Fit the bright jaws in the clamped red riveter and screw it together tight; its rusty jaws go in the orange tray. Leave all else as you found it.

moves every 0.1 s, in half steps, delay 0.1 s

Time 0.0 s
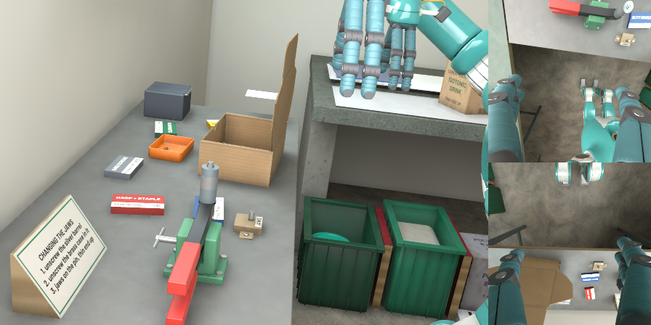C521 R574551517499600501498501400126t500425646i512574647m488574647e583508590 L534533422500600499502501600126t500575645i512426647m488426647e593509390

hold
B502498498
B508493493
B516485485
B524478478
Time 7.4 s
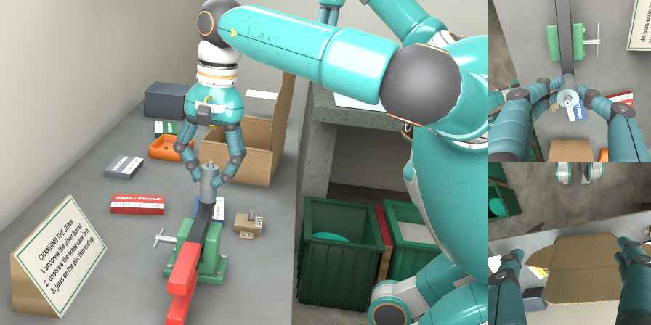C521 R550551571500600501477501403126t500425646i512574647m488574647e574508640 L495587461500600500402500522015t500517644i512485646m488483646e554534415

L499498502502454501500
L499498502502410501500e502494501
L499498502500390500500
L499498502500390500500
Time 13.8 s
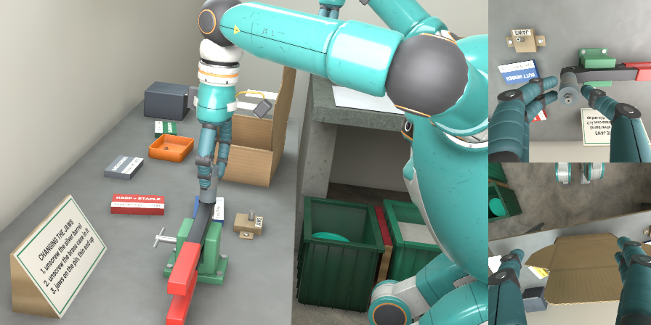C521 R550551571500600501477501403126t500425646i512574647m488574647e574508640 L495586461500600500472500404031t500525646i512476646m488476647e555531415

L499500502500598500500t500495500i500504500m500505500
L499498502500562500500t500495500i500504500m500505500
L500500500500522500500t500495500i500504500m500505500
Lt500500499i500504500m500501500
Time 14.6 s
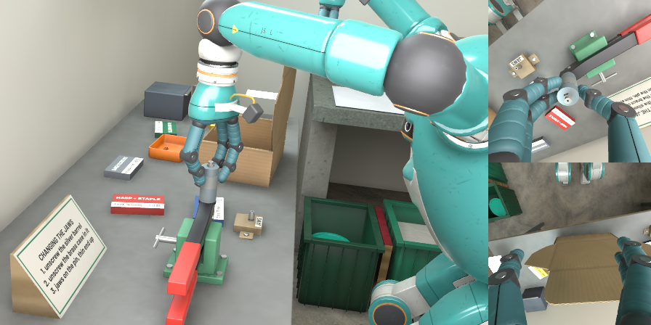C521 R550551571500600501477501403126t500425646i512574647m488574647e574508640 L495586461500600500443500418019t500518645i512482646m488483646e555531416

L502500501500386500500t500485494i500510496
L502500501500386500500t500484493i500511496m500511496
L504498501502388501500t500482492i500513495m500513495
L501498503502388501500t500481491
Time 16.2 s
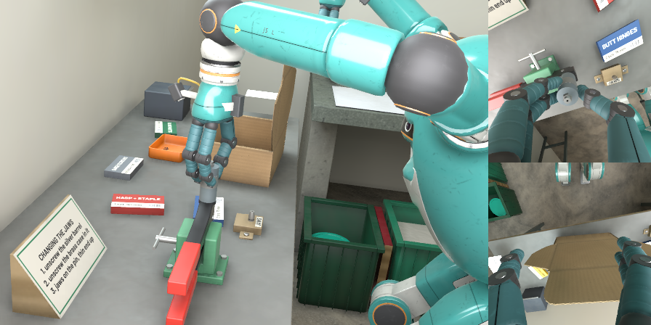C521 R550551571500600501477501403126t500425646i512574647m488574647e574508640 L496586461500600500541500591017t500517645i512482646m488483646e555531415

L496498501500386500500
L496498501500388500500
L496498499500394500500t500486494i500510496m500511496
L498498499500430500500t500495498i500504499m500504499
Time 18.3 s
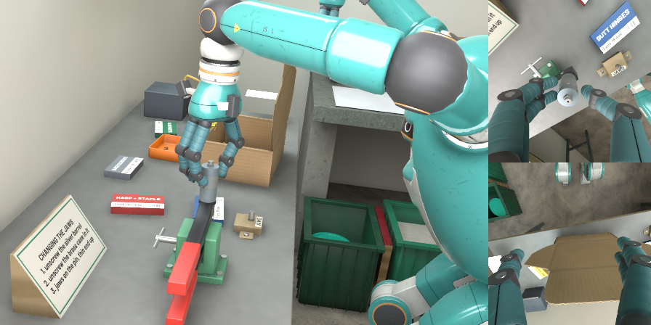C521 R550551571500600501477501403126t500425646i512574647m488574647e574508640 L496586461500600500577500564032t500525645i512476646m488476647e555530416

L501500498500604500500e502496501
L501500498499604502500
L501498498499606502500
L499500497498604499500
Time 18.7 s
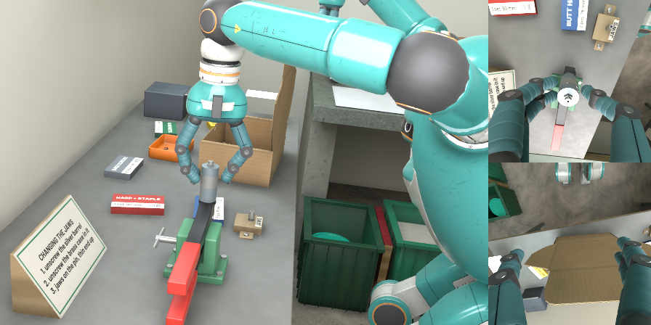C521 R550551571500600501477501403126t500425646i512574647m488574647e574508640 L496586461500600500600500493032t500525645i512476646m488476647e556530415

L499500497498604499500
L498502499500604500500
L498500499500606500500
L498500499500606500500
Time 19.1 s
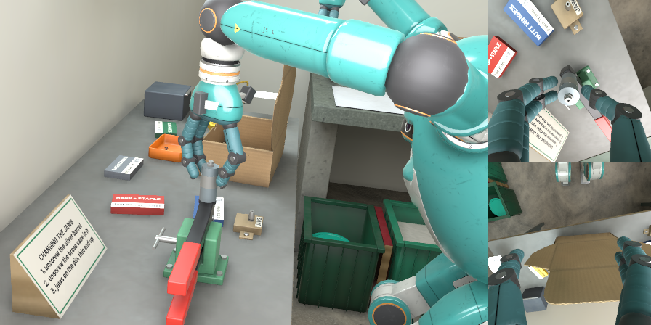C521 R550551571500600501477501403126t500425646i512574647m488574647e574508640 L496586461500600500567500426032t500525645i512476646m488476647e556531415

L498500499500604500500e502494501
L498500499500604500500
L498498499499604502500
L500502500499604502500t500495500i500504500m500505500
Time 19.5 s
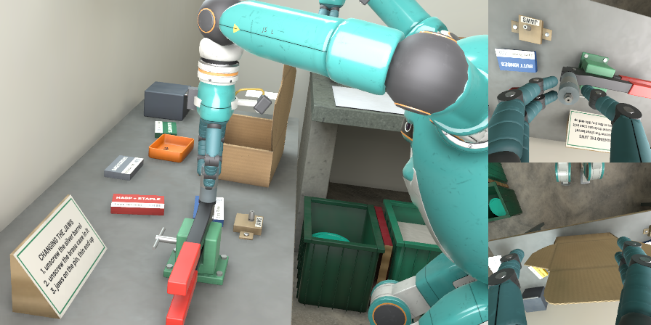C521 R550551571499600501477501403126t500425646i512574647m488574647e574508640 L495586461500600500496500400032t500525645i512476646m488476647e555530415

L499500502500604500500
L499500502500592500500t500495500i500504500m500505500
L500500500500552500500t500495500i500504500m500505500
Lt500495500i500504500m500505500
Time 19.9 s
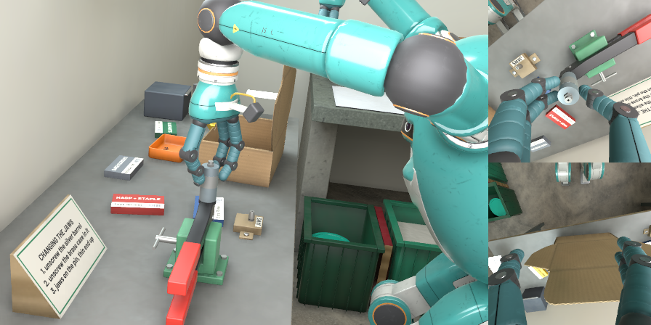C521 R550551571500600501477501403126t500425646i512574647m488574647e574508640 L495586461500600500430500429024t500521645i512479646m488480647e555531415

Lt500501500i500504500m500505500
L500500500500484500500t500501500i500501501m500501500
L500500500500442500500t500493498i500503499m500505498
L501500498500406500500t500484494i500508497m500510496
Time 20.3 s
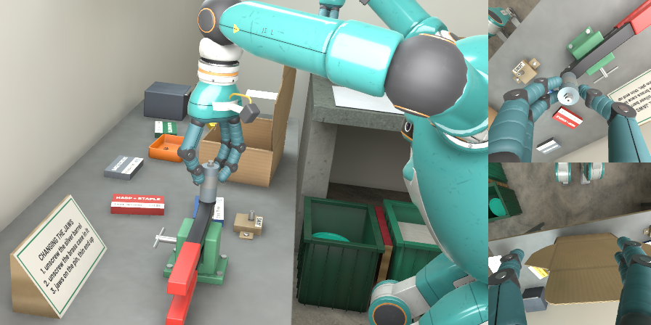C521 R550551571500600501477501403126t500425646i512574647m488574647e574508640 L495586461500600500428500431021t500520646i512482647m488483647e555531415

L501500498500390500500t500479491i500514494m500516493e502494501
L502500501501386498500
L502500501501386498500i500514495m500516494
L502498501500388500500t500481492
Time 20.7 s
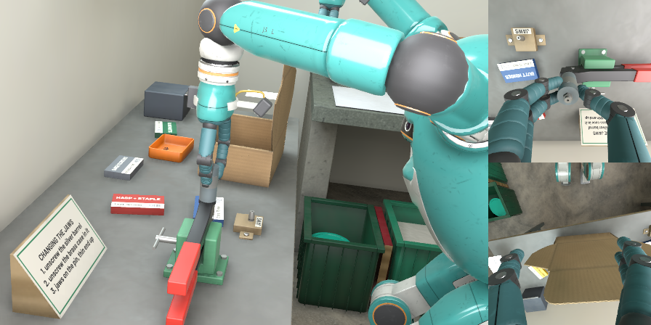C521 R550551571499600501477501403126t500425646i512574647m488574647e574508640 L495586460500600500495500400017t500517645i512483646m488484646e556530415

L504498501500386500500
L503498503500386500500
L501498503500386500500
L501498504502386501500e501494503
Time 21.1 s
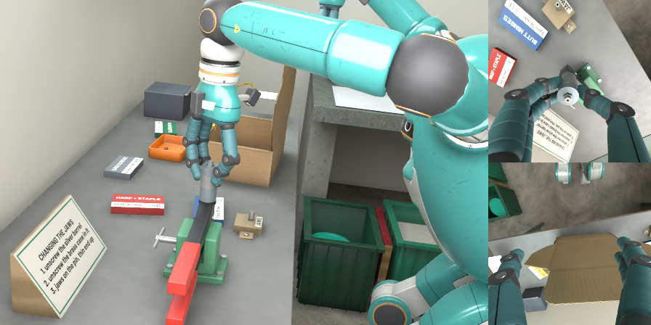C521 R550551571500600501477501403126t500425646i512574647m488574647e574508640 L496586460500600500570500429016t500517645i512483646m488484646e556531415

L501498504502386501500
L501498504502388501500
L499500504501388498500
L499498504501386498500
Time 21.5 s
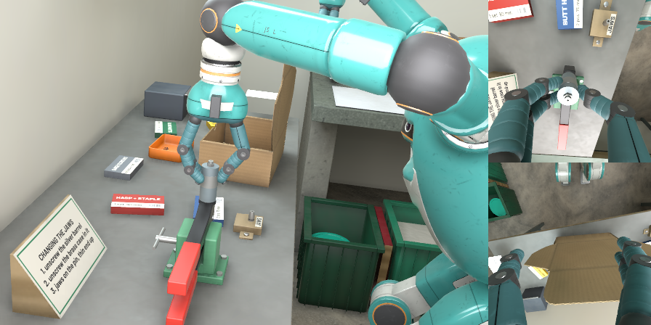C521 R550551571499600501477501403126t500425646i512574647m488574647e574508640 L496586461500600500600500504016t500517645i512483646m488484646e556530415

L499498504500386500500
L497498503500386500500
L497498503500388500500e501490503
L497498503500386500500
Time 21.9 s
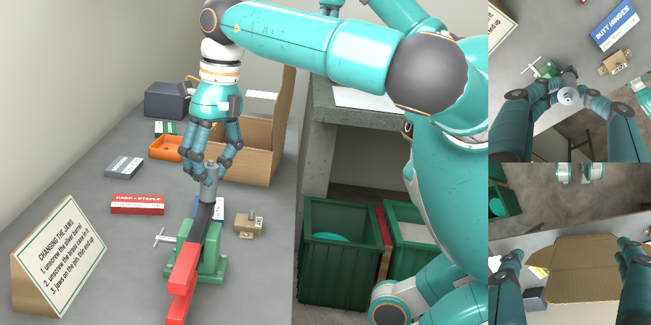C521 R550551571499600501477501403126t500425646i512574647m488574647e574508640 L496586461501600500564500577016t500517645i512483646m488484646e555531416

L495498503499386502500
L496500501500386500500
L496498501502388501500
L496498501502400501500t500488495i500509497m500511496
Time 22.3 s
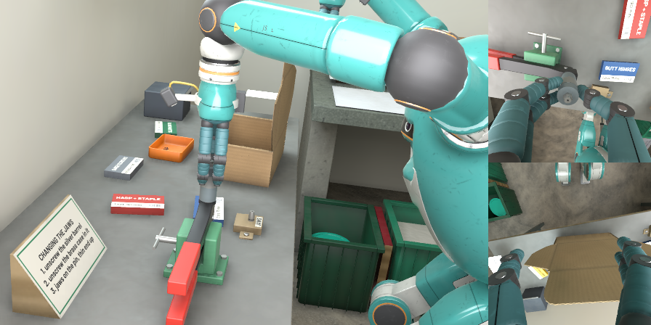C521 R550551571499600501477501403126t500425646i512574647m488574647e574508640 L496586461500600500486500599016t500517645i512483646m488484647e555529416

L496498499500440500500t500497499i500502499m500503499
L498498499500478500500t500501500i500499500m500499500
Lt500502500i500498500m500498500
L498500499t500503500i500497500m500497500
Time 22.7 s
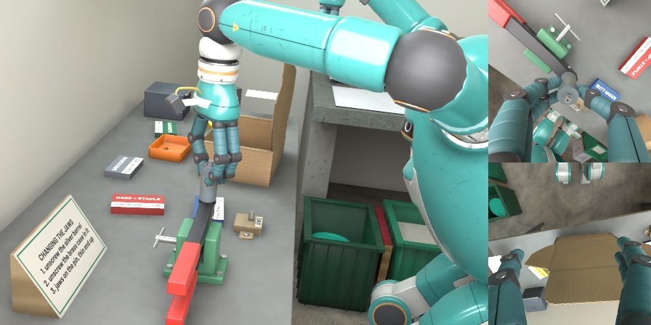C521 R550551571500600501477501403126t500425646i512574647m488574647e574508640 L495586461500600500442500582019t500518645i512481647m488482647e555530416

Lt500505500i500495500m500495500
Lt500505500i500495500m500494500
Lt500504500i500497500
Lm500498500
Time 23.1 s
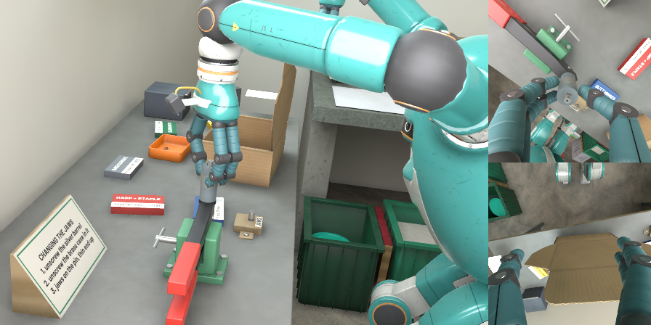C521 R550551571500600501477501403126t500425646i512574647m488574647e574508640 L495586461500600500442500582028t500523645i512477647m488478647e555530416

L500500500500516500500
L502500501499556502500
L502500501499590502500
L502500501498604499500
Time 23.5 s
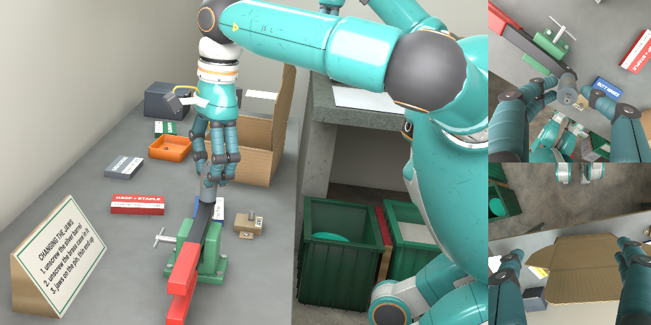C521 R550551571500600501477501403126t500425646i512574647m488574647e574508640 L495586462500600500458500591032t500525645i512476647m488475647e555530416

L502500501498606499500e499496502
L502500501500608500500
L503500499500608500500
L503502499500608500500
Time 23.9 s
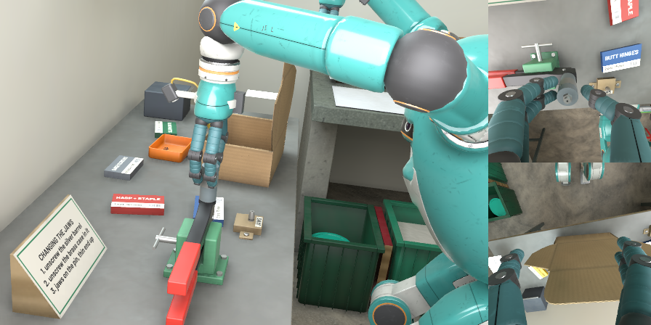C521 R550551571499600501477501403126t500425646i512574647m488574647e574508640 L496586462500600500533500594032t500525645i512476647m488475647e555530416

L501500498500608500500
L501500498500606500500
L501500498500606500500
L501500498500606500500e502496501
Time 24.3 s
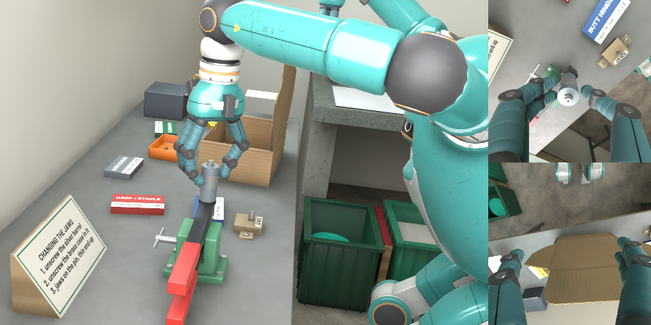C521 R550551571500600501477501403126t500425646i512574647m488574647e574508640 L496586461500600500590500543032t500525645i512476647m488475647e555531415

L501500498500608500500
L500498500499608502500
L499500497500606500500
L499500497500606500500
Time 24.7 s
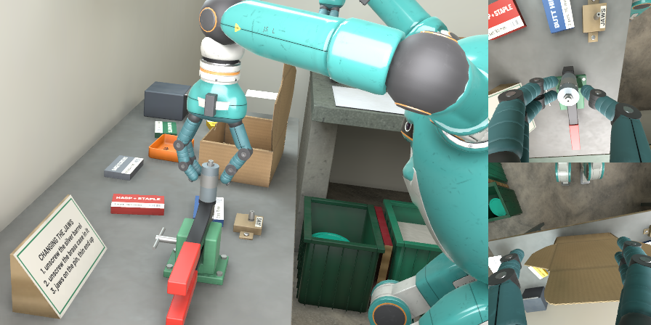C521 R550551571500600501477501403126t500425646i512574647m488574647e574508640 L496586461500600500594500466032t500525645i512476647m488475647e556530415

L498500499500606500500
L498500499499606502500
L498500499499608502500e501492503
L498500499500608500500
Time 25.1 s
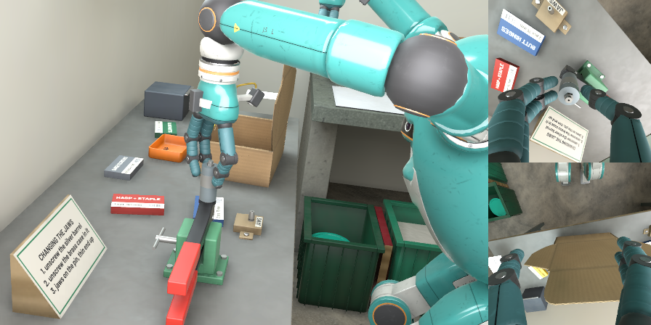C521 R550551571500600501477501403126t500425646i512574647m488574647e574508640 L496586461500600500543500410032t500525645i512476647m488475647e555531415

L497498501500608500500
L500502500498606499500
L498500499497606501500t500495500i500505500m500506500
L498500499499606502500
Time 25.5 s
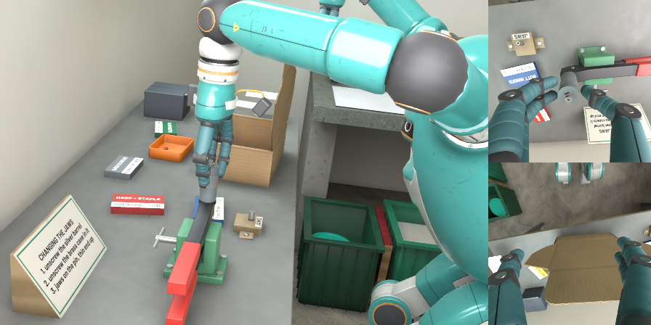C521 R550551571500600501477501403126t500425646i512574647m488574647e574508640 L495586461500600500466500406032t500525645i512476647m488475647e555530416

L499500502500590500500t500495500i500505500m500506500
L499500502500550500500t500495500i500505500m500506499
L500500500t500495500i500505500m500506500
L500500500500500500500t500499500i500501500m500501500
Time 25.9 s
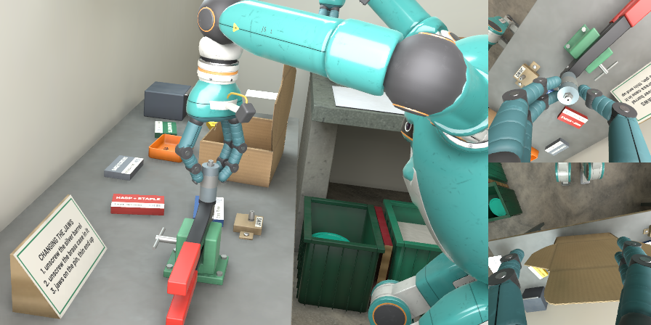C521 R550551571500600501477501403126t500425646i512574647m488574647e574508640 L495586461500600500419500442021t500519646i512481647m488481647e555531416

L500500500500480500500t500494498i500505498m500505498
L501500498500442500500t500487494i500510496m500511495
L501500498500408500500t500480491i500515494m500516494
L501500498500396500500t500481491
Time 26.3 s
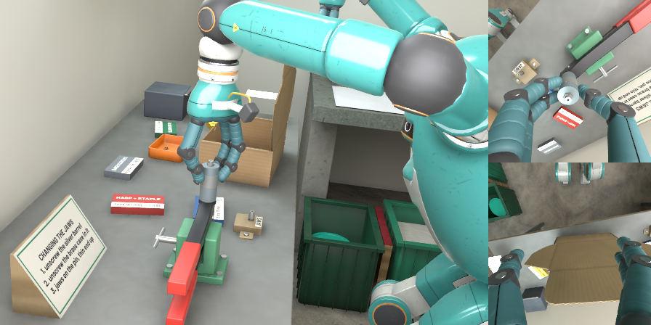C521 R550551571500600501477501403126t500425646i512574647m488574647e574508640 L495586461500600500431500428018t500518646i512482647m488483647e555531415

L503498499501394498500i500515495e502494501
L502498501502394501500t500482492
L502498501500392500500
L504498501500392500500t500485494i500512496m500512496
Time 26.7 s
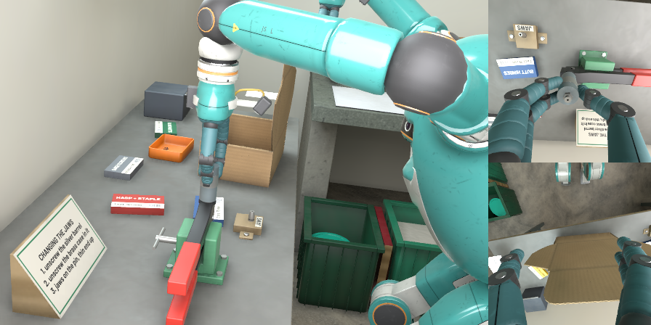C521 R550551571500600501477501403126t500425646i512574647m488574647e574508640 L495586460500600500500500400016t500517645i512483646m488484646e555530415

L503498503500394500500
L501498503502394501500t500484493i500513495
L501496503503392499500t500481492i500515495m500514495
L501496503501392498500e501494503
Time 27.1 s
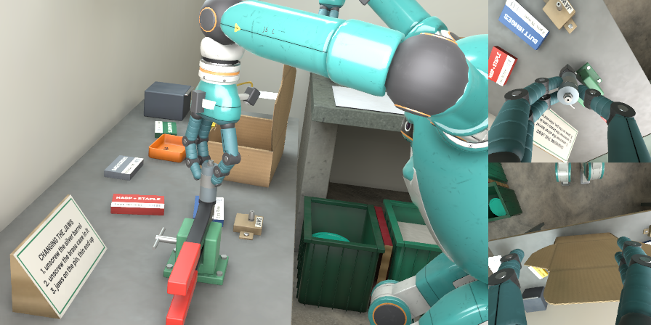C521 R550551571500600501477501403126t500425646i512574647m488574647e574508640 L496586460500600500571500430017t500517645i512483646m488484647e556531415

L501498504500394500500i500515494
L501496504500394500500
L501496504500394500500
L499496504500392500500
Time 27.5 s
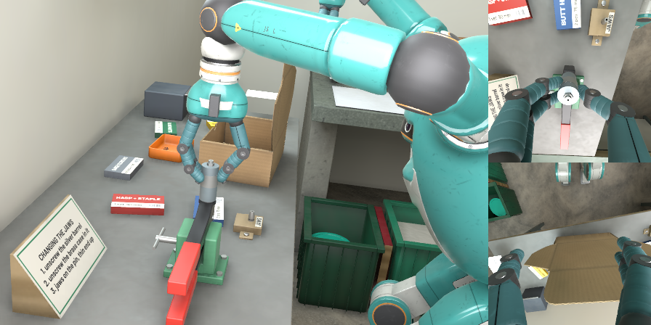C521 R550551571499600501477501403126t500425646i512574647m488574647e574508640 L496586461500600500600500500016t500517645i512483647m488484647e556530415

L499496504500394500500
L499496504502394501500
L497496503502392501500e501490503
L497496503500392500500
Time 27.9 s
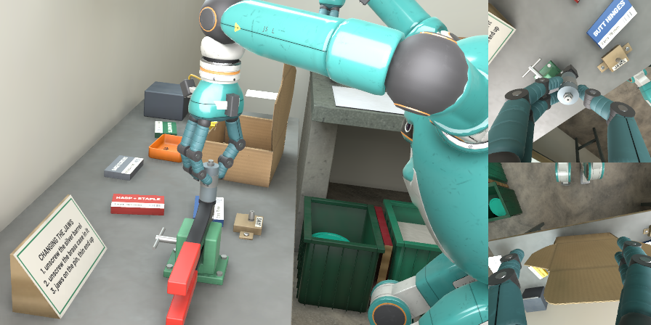C521 R550551571499600501477501403126t500425646i512574647m488574647e574508640 L496586461500600500570500571016t500517645i512483647m488484647e556531415

L497496503500394500500
L495496503500394500500
L496496501500394500500
L496494501500392500500
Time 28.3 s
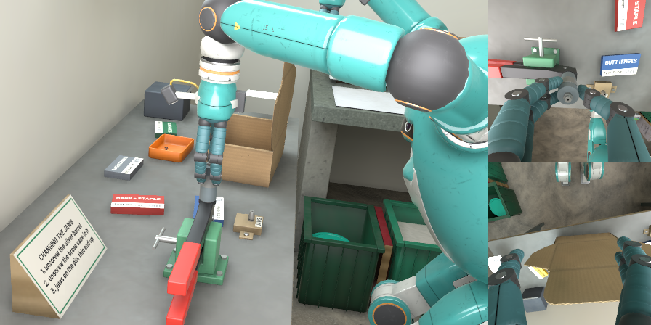C521 R550551571500600501477501403126t500425646i512574647m488574647e574508640 L496585461501600500500500600016t500517645i512483647m488484647e555529416

L496494501499408502500
L498498499500450500500
L500500500500484500500
hold
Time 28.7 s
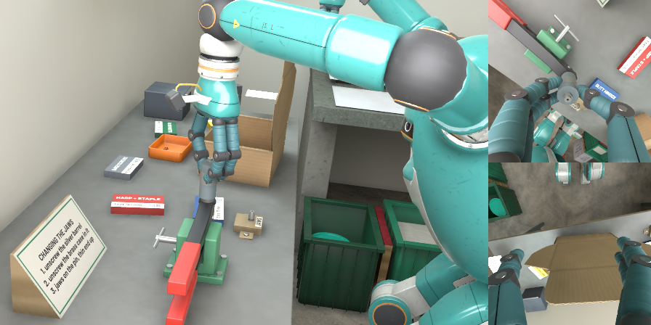C521 R550551571499600501477501403126t500425646i512574647m488574647e574508640 L495585462500600500443500582016t500517645i512483647m488484647e555529416

hold
L500486500
L500468500
L500456500
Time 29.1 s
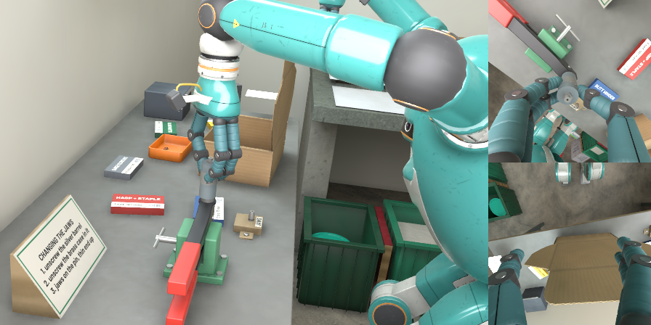C521 R550551571500600501477501403126t500425646i512574647m488574647e574508640 L495584462500600500442500581016t500517645i512483647m488484647e555529416

L502450501500506500500
L504446499500530500500
L509446497500558500500
L526456490500582500500
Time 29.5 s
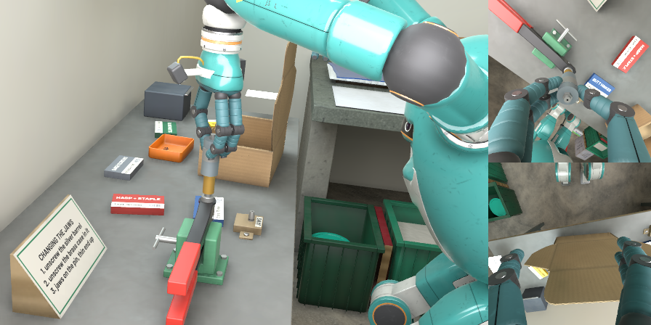C521 R550551571500600501477501403126t500425646i512574647m488574647e574508640 L495573462500600500449500586016t500517645i512483647m488484647e555528417

L546470481500598500500
L560490477500606500500
L565506475500608500500
L558518477500608500500
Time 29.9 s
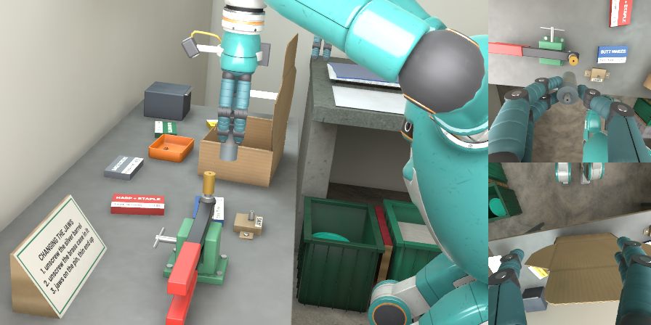C521 R550551571500600501477501403126t500425646i512574647m488574647e574508640 L504567458500600500515500599016t500517645i512483647m488484647e560530413

L548528480500608500500
L537542484498608499500
L525552487498606499500
L515564492500606500500
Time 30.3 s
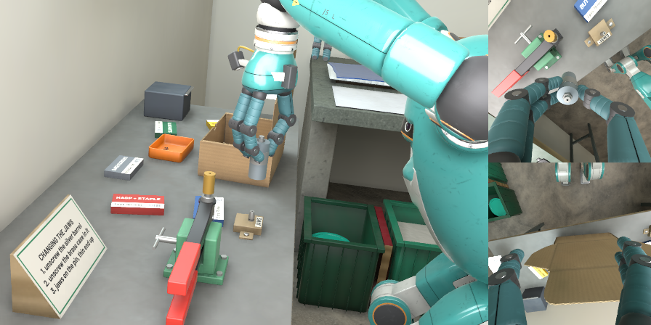C521 R550551571500600501477501403126t500425646i512574647m488574647e574508640 L515573454500600500581500559016t500517645i512483647m488484647e570535407

L506572496500608500500e518516491
L501576496500608500500e510512495
L499576497500608500500e508512494
L499580497500608500500
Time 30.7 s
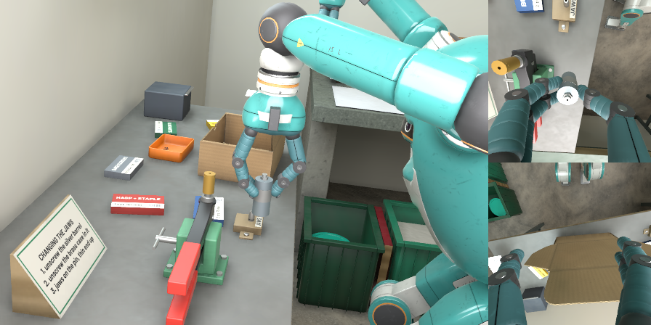C521 R550551571500600501477501403126t500425646i512574647m488574647e574508640 L517588452500600500599500484016t500517645i512483647m488484647e574537405

L498578499499604502500
L498566499499588502500
L500550500500566500500
L500536500500538500500
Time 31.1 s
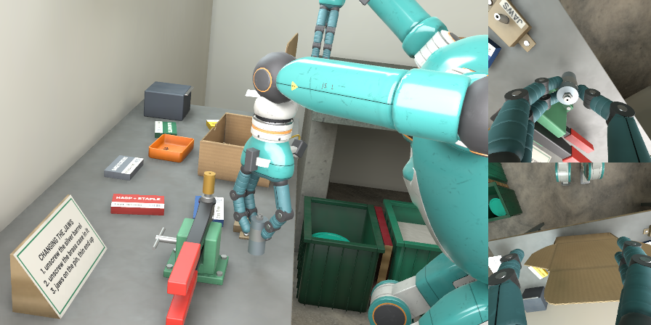C521 R550551571500600501477501403126t500425646i512574647m488574647e574508640 L517604452500600500563500422016t500517645i512483647m488484647e575538405

L500524500
L500510500
L500504500500500500500
hold
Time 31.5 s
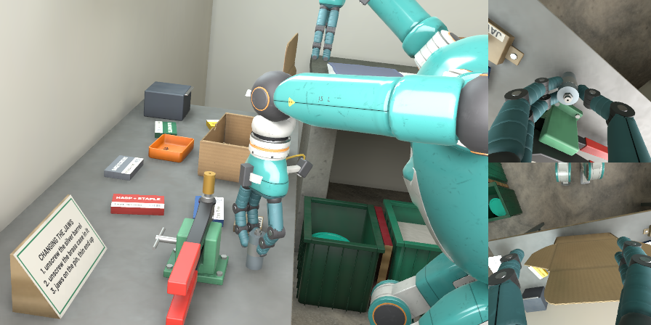C521 R550551571499600501477501403126t500425646i512574647m488574647e574508640 L517609452500600500548500413016t500517645i512483646m488484647e574538405

hold
Lt500486494i500511496m500510496
Lt500495498i500504499m500504499
Lt500501500i500499500m500499500
L501504498500496500500t500502500i500498500m500498500
Lt500503500i500497500m500497500
L500500500t500504500i500496500m500496500
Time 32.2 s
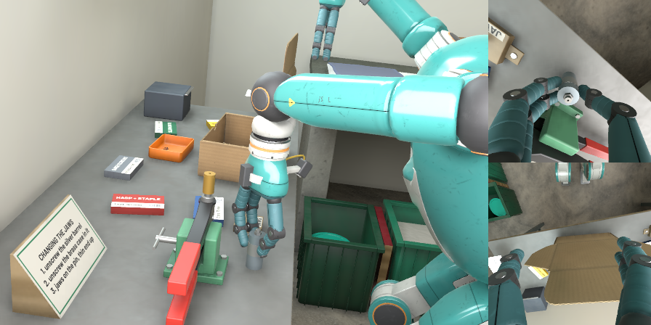C521 R550551571500600501477501403126t500425646i512574647m488574647e574508640 L517610452500600500549500413021t500519645i512481647m488482647e574538405

L502482501t500509500i500491500m500489500
L502462501t500507500i500493500m500491500
L500446500500510500500m500494500
L498438499500526500500t500499500i500501500m500501500
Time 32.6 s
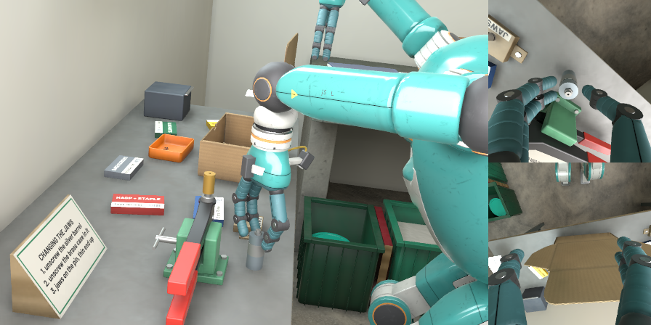C521 R550551571500600501477501403126t500425646i512574647m488574647e574508640 L517605452500600500549500413036t500527645i512474647m488474647e575538405

L500432500501556498500t500494499i500505499m500506499
L500428500499586497500t500497500i500503500m500504500e494504500
L495428503500602500500t500495499i500504499m500504499
L491434503500604500500t500489497i500509498m500509498
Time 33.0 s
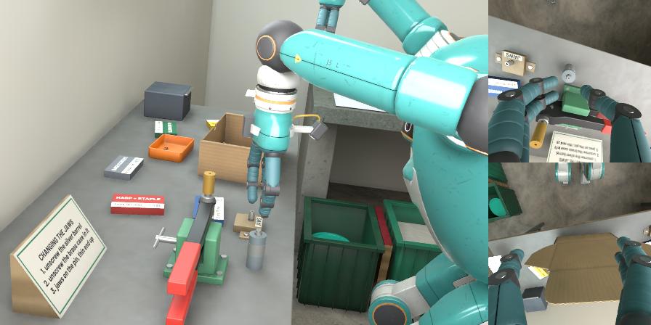C521 R550551571499600501477501403126t500425646i512574647m488574647e574508640 L516590452500600500503500400030t500524645i512476646m488477646e575538405

L483444507498604499500t500498500i500501500m500502500
L474452510499604502500t500494498i500505499m500505499
L463462516500604500500t500506502i500497501m500496501
L454472519500604500500i500498501
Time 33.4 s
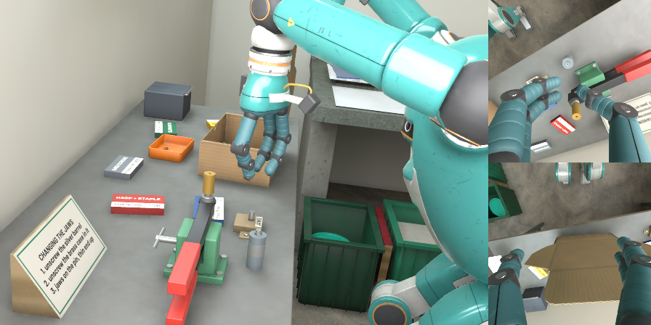C521 R550551571500600501477501403126t500425646i512574647m488574647e574508640 L512578454500600500433500426019t500518644i512481645m488482646e570535407

L445484522500604500500
L440494525499604502500
L444510524499604502500
L456524519499602502500e467488523
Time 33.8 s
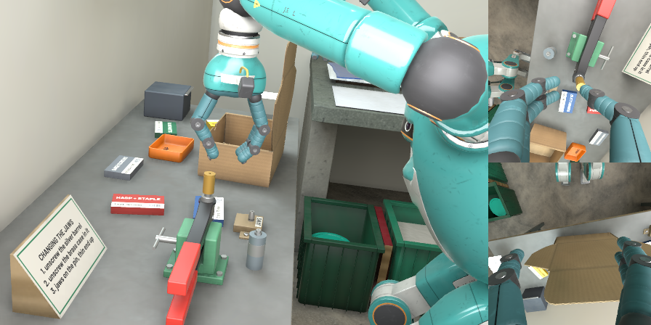C521 R550551571499600501477501403126t500425646i512574647m488574647e574508640 L500575459500600500400500493027t500523645i512479646m488478646e560531413

L473542512499590502500
L487552506499572502500
L496550501499542502500
L498536499
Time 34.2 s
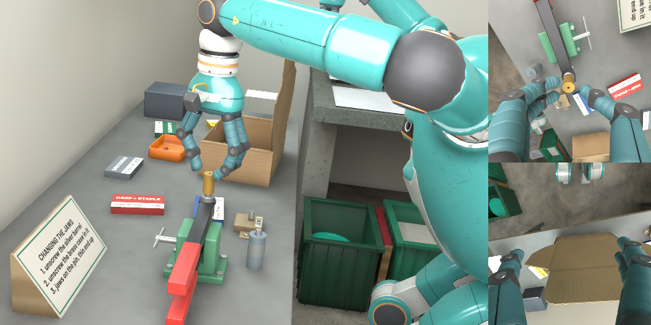C521 R550551571499600501477501403126t500425646i512574647m488574647e574508640 L495585461500600500414500551027t500523645i512479646m488478646e555530416

L500520500
hold
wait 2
Lt500495500i500504500m500504500
L502498501
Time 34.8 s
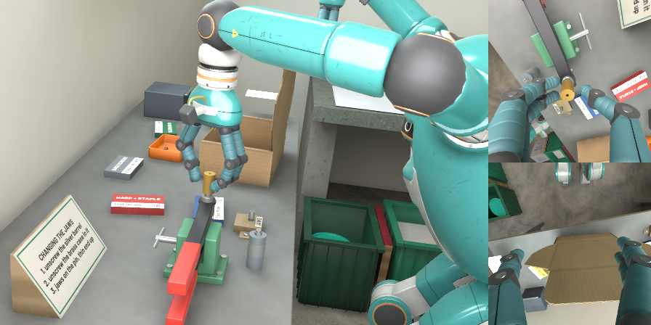C521 R550551571500600501477501403126t500425646i512574647m488574647e574508640 L495588461500600500415500553027t500523645i512479646m488478646e555531416

Lt500495500i500505500m500504500
L500500500t500495500i500505500m500504500
L500500500501498498500t500495500i500505500m500504500
Lt500495500i500505500m500504500
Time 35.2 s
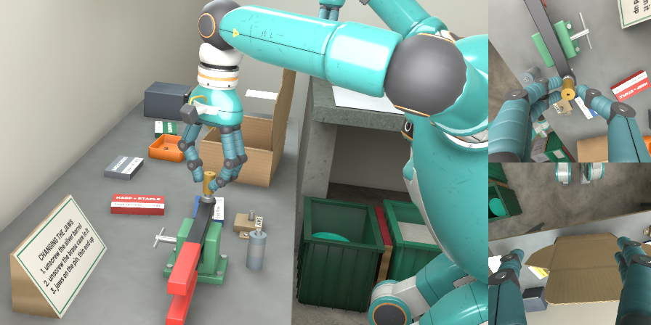C521 R550551571500600501477501403126t500425646i512574647m488574647e574508640 L495588461500600500415500553017t500518645i512483646m488482646e555531415

Lt500495500i500505500m500504500
Lt500501500i500505500m500504500
Lt500501500i500499500m500504501
L500502500500496500500t500497499i500501499m500501500
